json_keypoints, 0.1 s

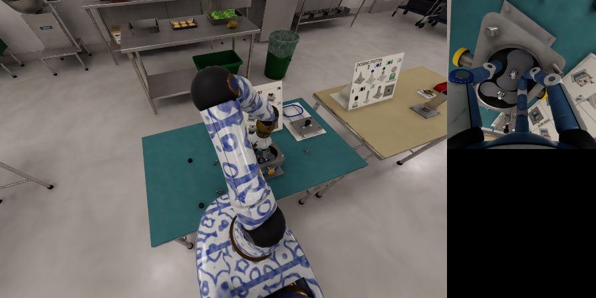R 376 -185 138, 0 0 -100, 100 -1 0, 26, tips 0 -45 145, 11 4 147, -4 4 146. Base. Head -20 54. Camera 9 126 808, 54 -20 -81, -34 -94 0
{"arm": {"points": [376.0, -184.3, 258.2, 353.0, -184.6, 138.2, 398.8, -184.8, 138.2], "thumb": [0.0, -44.9, 145.4], "index": [10.8, 3.9, 146.9], "middle": [-4.3, 4.5, 145.6]}, "base": [0.0, 0.0, 0.000], "head": [-0.351, 0.951]}

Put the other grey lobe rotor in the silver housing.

{"arm": {"points": [373.4, -183.1, 257.3, 345.2, -183.2, 137.5, 399.9, -183.5, 137.1], "thumb": [0.0, -45.5, 148.0], "index": [20.4, 1.9, 149.9], "middle": [-7.9, -2.8, 145.0]}, "base": [-0.2, 0.1, 0.000]}
